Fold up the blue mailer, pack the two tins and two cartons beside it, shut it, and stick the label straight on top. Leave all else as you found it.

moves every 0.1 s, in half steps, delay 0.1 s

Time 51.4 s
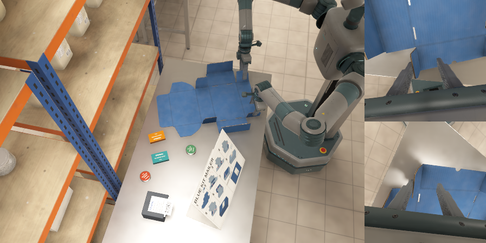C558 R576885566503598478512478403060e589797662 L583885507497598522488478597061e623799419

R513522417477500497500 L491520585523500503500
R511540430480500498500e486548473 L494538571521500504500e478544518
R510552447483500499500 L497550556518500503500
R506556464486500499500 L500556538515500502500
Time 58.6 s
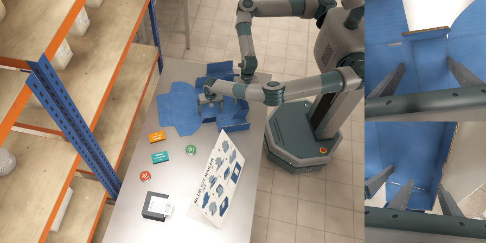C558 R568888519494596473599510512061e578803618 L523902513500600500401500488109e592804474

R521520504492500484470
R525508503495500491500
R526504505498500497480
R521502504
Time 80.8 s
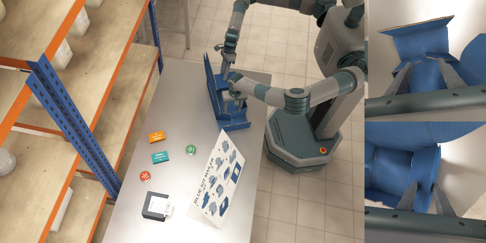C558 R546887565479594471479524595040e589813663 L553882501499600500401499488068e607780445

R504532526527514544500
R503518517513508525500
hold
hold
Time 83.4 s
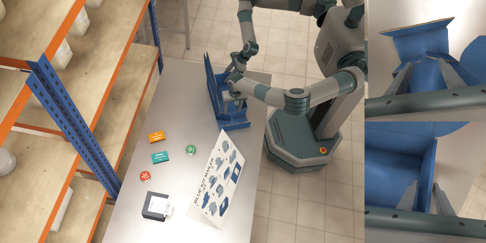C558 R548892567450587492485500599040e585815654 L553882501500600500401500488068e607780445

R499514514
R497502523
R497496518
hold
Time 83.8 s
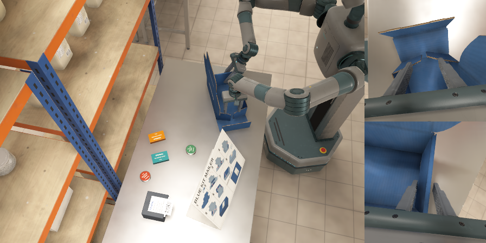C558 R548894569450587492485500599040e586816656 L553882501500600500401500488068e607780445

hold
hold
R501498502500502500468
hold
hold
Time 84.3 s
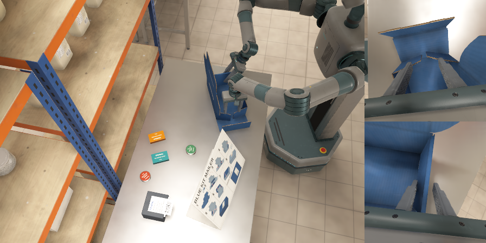C558 R548894569451587492485500599040e586816657 L553882501500600500401500488068e607780445

hold
hold
hold
hold
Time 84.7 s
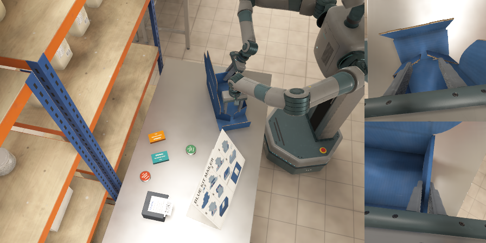C558 R548894570451586491485502599015e587816658 L553882501499600500401499488068e607780445

R502502499497500499500
R502500499492500498500
R502500499487498498500
R501500497487498498500
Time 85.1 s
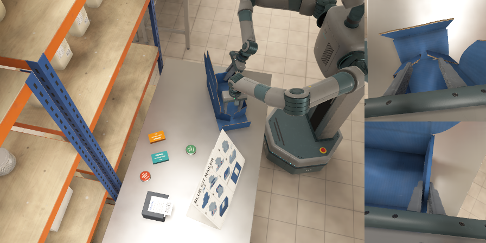C558 R548894570451586489486504599013e587816659 L553882501499600500401499488068e607780445

hold
hold
R501498495500500500500
R501498495505500501490
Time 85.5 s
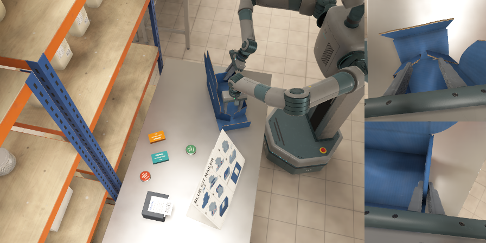C558 R548894570451586486485507599012e588817661 L553882501499600500401499488068e607780445

R501498495510500501500
R501498495513500502500
hold
R501500495504500500497
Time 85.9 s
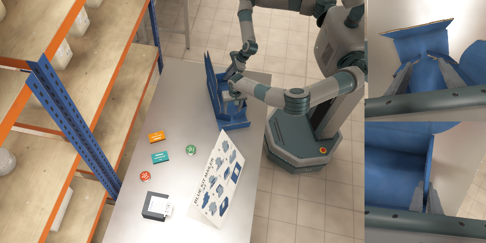C558 R548894570450586492485501599009e587816658 L553882501499600500401499488068e607780445

hold
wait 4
L500508516
L499500529
L499476529
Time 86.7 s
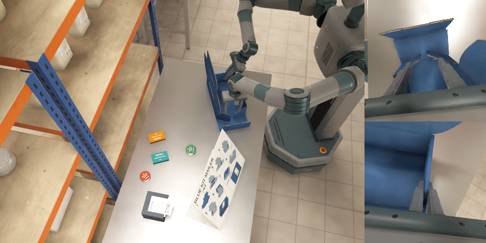C558 R548894570450586493485500599009e586815657 L553882501500600500401499488068e607780445

L502454527502504499485
L514452550503528501500
L529466590504556502485
R503498501 L537486625505578501500
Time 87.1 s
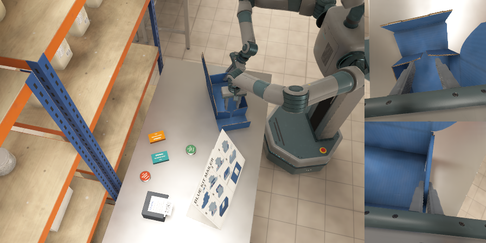C558 R548894569451587493485500599009e586815656 L552877506500600500400500492053e606777447

L529496637507586503486e463512574
L509498633507588503500
L483498625506588506486
L450498617506590506500
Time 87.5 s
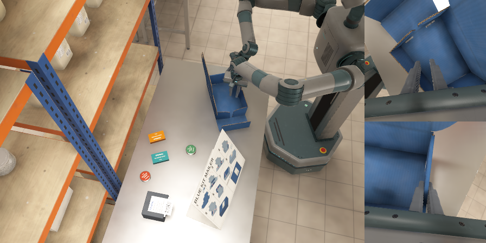C558 R548894569451587493485500599009e586816656 L557876527499600503407498537024e601778458

L426500613507590507490
L416500612507590507500
L418502616508588509500
L432502623506588510500
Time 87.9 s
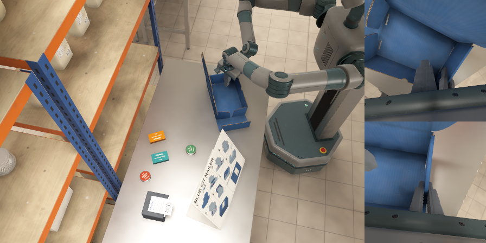C558 R548894569451587493485500599009e586816657 L545876549499600508442493581000e593788478

L448502623506584510500e481546626
L469500591505560509500
L485498552504534507500
L496498516
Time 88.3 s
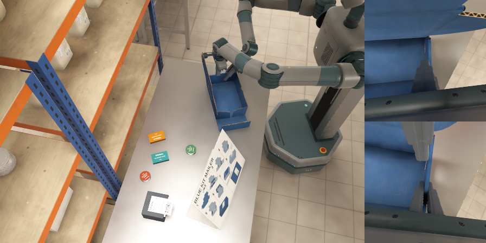C558 R548894569451587493485500599009e586815657 L537876566500599511479489597000e590793493

hold
hold
hold
hold
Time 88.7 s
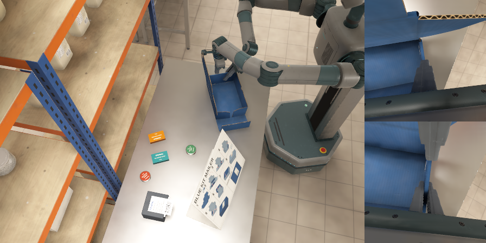C558 R548894569451587493485500599009e586815657 L536876568498599512485488598000e590794495

L501498495
L501502490
L500516488
L502532492
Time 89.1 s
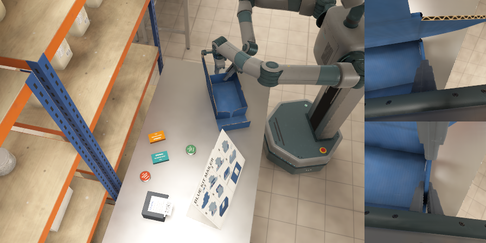C558 R548894569451587493485500599009e586815657 L535876567498599512485488598000e590794494

R502500499 L504542495
R502502499 L503542498
R502504499500500500500 L502538499
R502506499 L502546499
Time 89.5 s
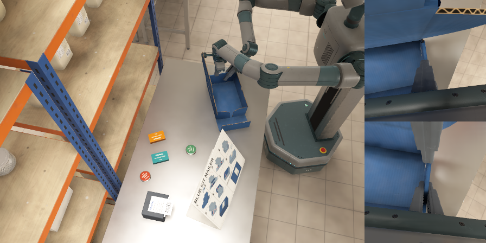C558 R548894569451587493485500599009e586816657 L535880567498599512485487598000e590796494

R502508499 L502550499
R502510499 L502554499
R502512499 L502554499
L502556499
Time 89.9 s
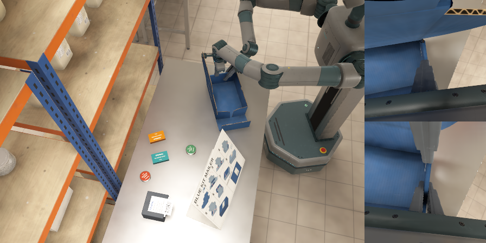C558 R548894569450586492485500599009e586816657 L535881567498599513485487598000e590797494

R502514499
R502516499
hold
hold
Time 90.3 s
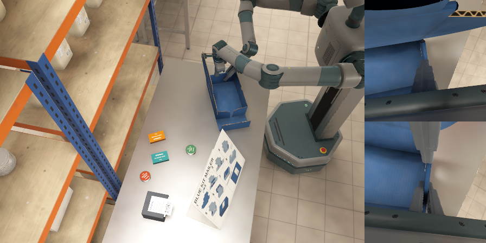C558 R548894569450586492485500599009e586816657 L535881567498599513485486598000e590798494

hold
hold
L503528501
L503500501
L503476501
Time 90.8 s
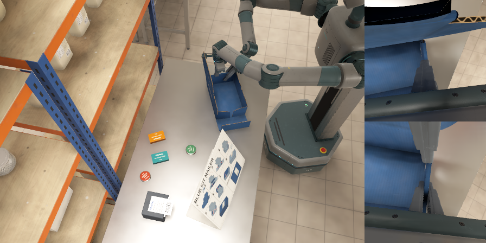C558 R548895569450586492485500599009e586817657 L535881567498599513485487598000e590798494

L505452492498500501521
L513434457503500501500
L523432411505500501540
L530442376508500502522e524458359
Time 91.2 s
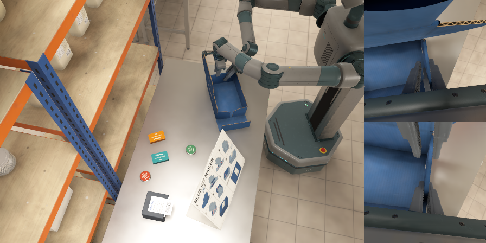C558 R548895569450587492485500599009e586816657 L537873561498599513485487598040e591792486

L533448363510500501524e534466348
L535450362512500500500e544470349
L535452362512500500519
L534464360512500500500
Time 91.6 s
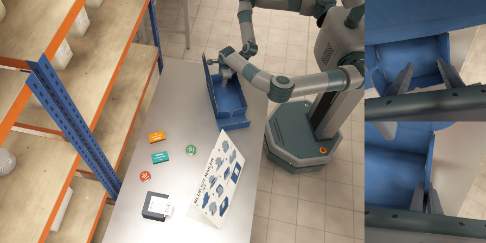C558 R548895569450587492485500599009e586816657 L542865539496598519485481597083e598786461

L535478357510500501512
L535498354509500499500
L536512356509500499510e572522376
L535522357509502499500e576530383
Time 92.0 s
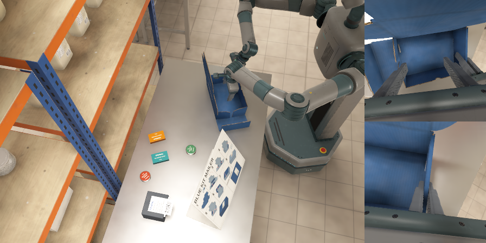C558 R548895569450587492485500599009e586816657 L547863519495597524485476596105e606786443

L535526357510502501510e580532390
L535530357510500501500e583536398
L534534367509500499500
L524556413503500498500
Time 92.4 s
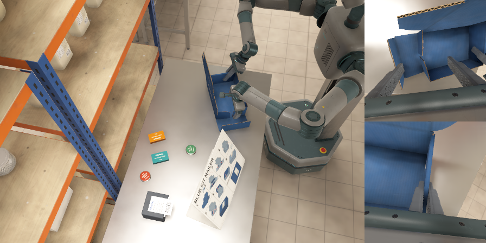C558 R548895569450587493485500599009e586816657 L553867495495595530486470594115e620791424

L513574464496500498500
L503564498
L498538508
hold
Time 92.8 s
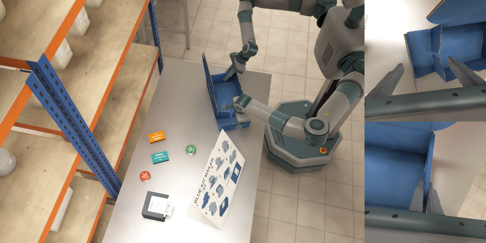C558 R548895569450587493485500599009e586816657 L555877488496595529486470594115e625797418

L501502502
hold
hold
L498522513491500501500
L497548523485500498500
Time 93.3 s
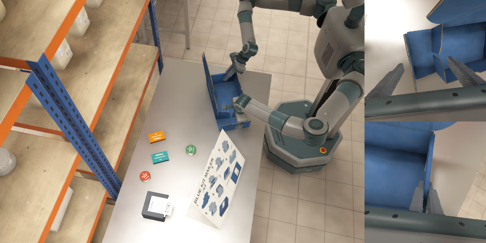C558 R548895569450587493485500599009e586816657 L555878488496596529485471595115e624798418

L499578529480502498500e450516549
L498594524480500498500e450522552
L500594519480500498500
L499582517482500497500
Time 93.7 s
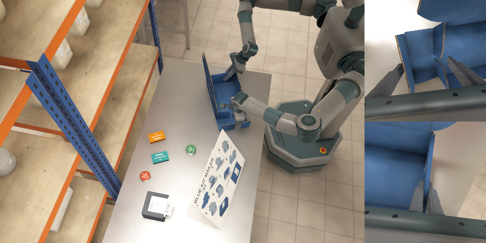C558 R548895569450586493485500599009e586816657 L554888492497598520485480597115e618800424

L498556520486500499500
L497526523
L499486522501500502500
L498454520510500501500
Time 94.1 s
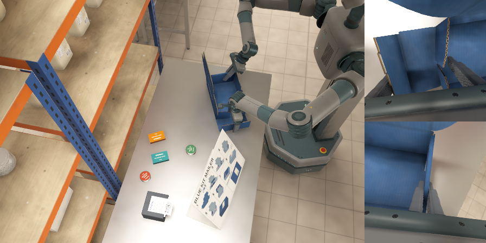C558 R548895569450586493485500599009e586816657 L554899495498599511485488598115e612803431

L498434520521500504500
L498428524528500504500
L497428530536500506500
L496430535541500506500
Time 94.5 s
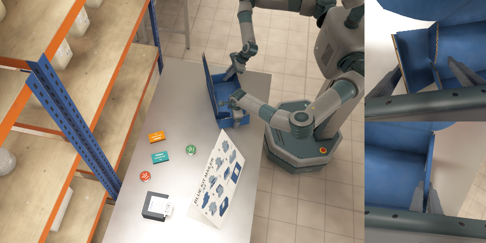C558 R548895569450586493485500599009e586816657 L553891498497598520485480597115e615801428

L494436541544500506500
L493442546546500507500e531526467
L494450548549500508500
L494456548554500507500
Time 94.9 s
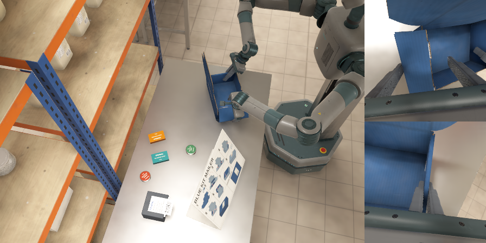C558 R548895569450586493485500599009e586816657 L553880504494591542486458590116e621803422

L494464544555500509500
L494474536552500508500
L498496513536500506500
L501518490518500503460
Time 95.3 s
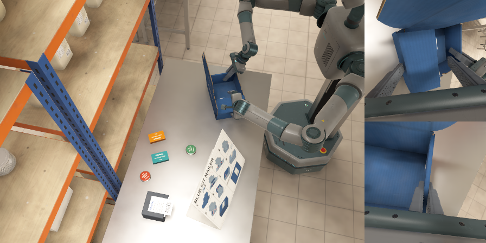C558 R548895569450586493485500599009e586816657 L551874511490574566489433574115e626812417

L503522482
L503516489503500501500
hold
L502504499497500499500
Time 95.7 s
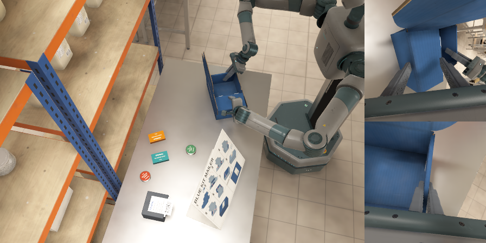C558 R548895569450586493485500599009e586816657 L552877509489569572490427568075e630818414

L504520495474500500500
L507534489453500500465e465438524
L505530490456498501500
L502518492472498501500
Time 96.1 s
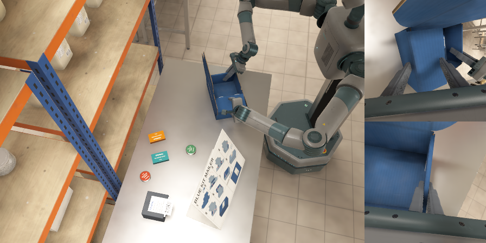C558 R548895569450586493485499599009e586816657 L552879508489576564490435575075e627814416

L501506495
hold
hold
hold
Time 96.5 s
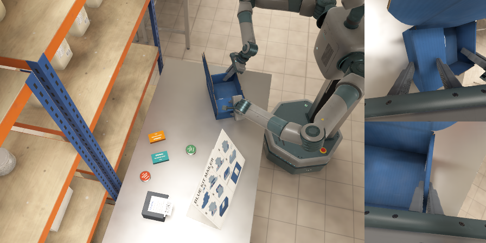C558 R548895569450586493485500599009e586817657 L552882507489583555489444582043e625809417

hold
L502500503495500503500
L508512505472498512500
L514524508448496522500
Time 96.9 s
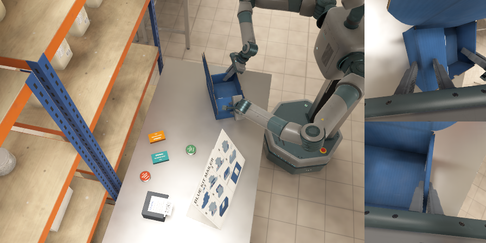C558 R548895569450586493485500599009e586817657 L552882507488583554489445583041e625809417

L518536510431492533500e445416559
L517544508430486538500
L516548504433484543500
L515556502439480546500
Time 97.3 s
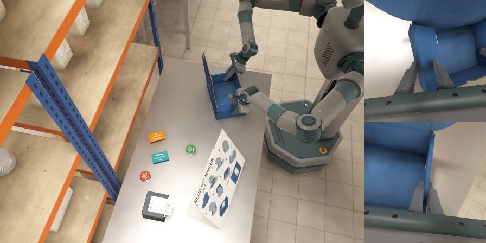C558 R548895569450586493485500599009e586816657 L555887508474593525492472596041e618798425

L514546496452482541500
L509524485471488529500
L507504477
hold
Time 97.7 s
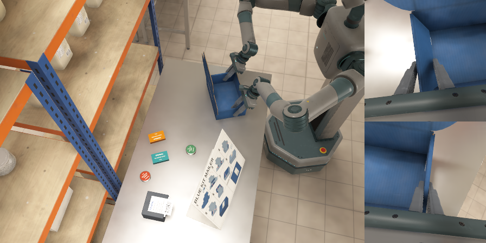C558 R548895569450586492485500599009e586816657 L557894507451587494485499599041e609800436

L504498488498500501467
hold
R503512501
hold
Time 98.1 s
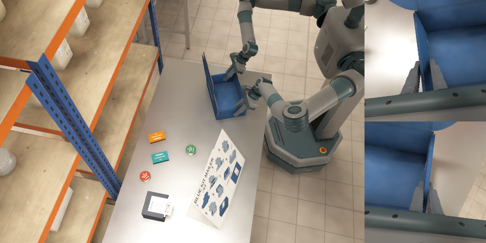C558 R548895569450586492485500599009e586816656 L557894505450586493485500599014e609800436

L501498502
hold
L501498502500500500497
hold
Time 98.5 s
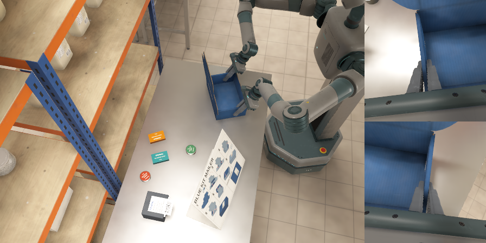C558 R548895569450586492485500599009e586816657 L557894505450586492485500599009e609799436

hold
hold
hold
L500498504502500499500
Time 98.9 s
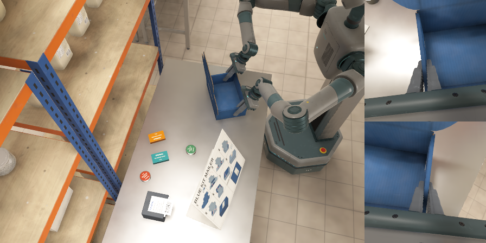C558 R548895569450586492485500599009e586816657 L557894505450586492485501599009e609799436

hold
R502512503502500499524
hold
hold
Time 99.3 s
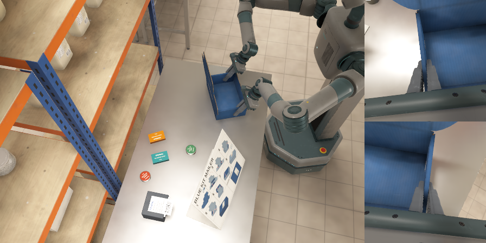C558 R548896569451587493485500599029e586817657 L557894505450586492485501599009e609799436

hold
R507480500
R514444501
R521406504
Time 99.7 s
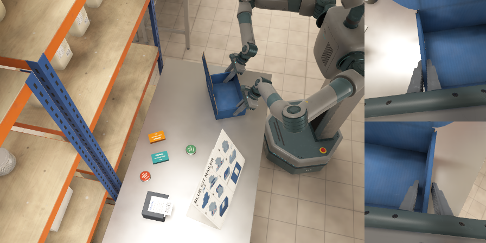C558 R548896569451587493485500599033e586817656 L557894505451587492485500599009e609799436

R525382503
R523374491501500497493
R512378455500500488500
R501388417498500478492 L502498499
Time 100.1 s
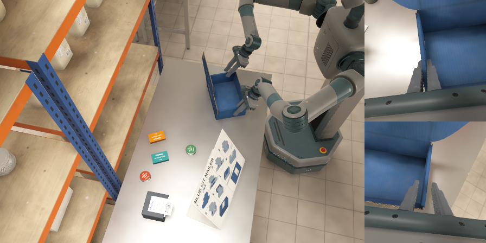C558 R551880570451587492485500599027e586807658 L557894505451587492485500599009e609799436

R493402385497498472500
R490422368497498469493
R489446355497498469500
R487470348497498469496
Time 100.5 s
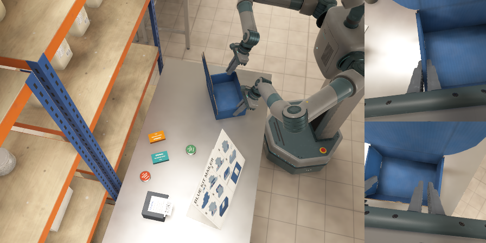C558 R550863554463593491484503599012e582796644 L557894505451587492485501599009e609799436

R487490344496498470500
R488512346496498470494
R488538353496498470500
R488564362496498470500
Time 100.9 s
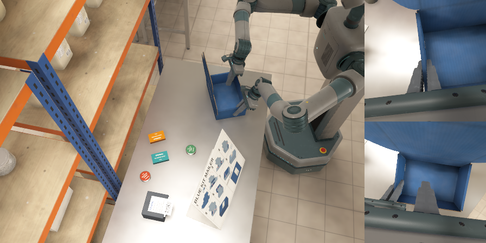C558 R548860529481598490484507599000e578796619 L557894505451587492485500599009e609799436

R488586374497498472500
R490590396497498476500
R495566435498500485500
hold
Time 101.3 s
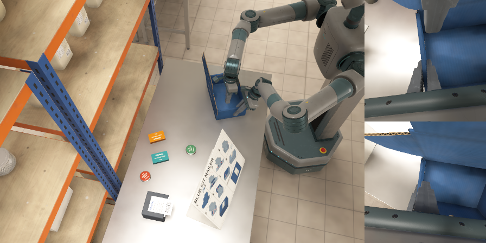C558 R546873505501599489485511598000e582807588 L557894505451587492485500599009e609799436

hold
hold
hold
hold
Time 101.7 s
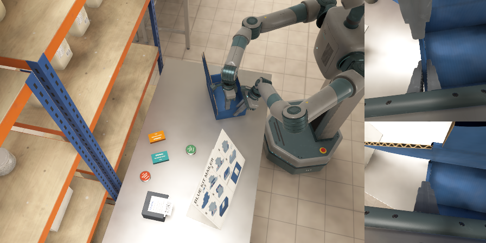C558 R546876503502599488485512598000e582808587 L557894505451587492485500599009e609799436

hold
R501498506
R502500511
R502516511
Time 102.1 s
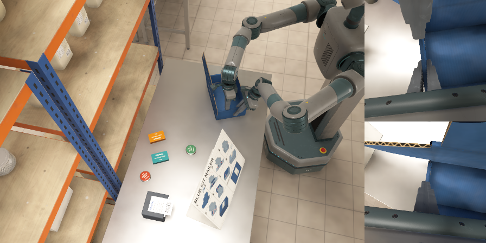C558 R546876503502599488485512598000e582808588 L557894505451587492485500599009e609799436

R501532506
R502542503 L502500503
R503542501 L501502502
R502540503 L501502502
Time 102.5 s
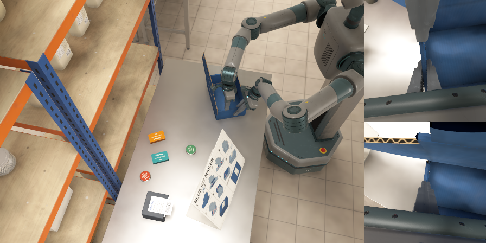C558 R545880504502599488485512598000e582811588 L557895505451587492485500599009e609799436

R501548502 L501502502
R501552502 L501504502
R501554502 L501506502
R501554502 L501508502
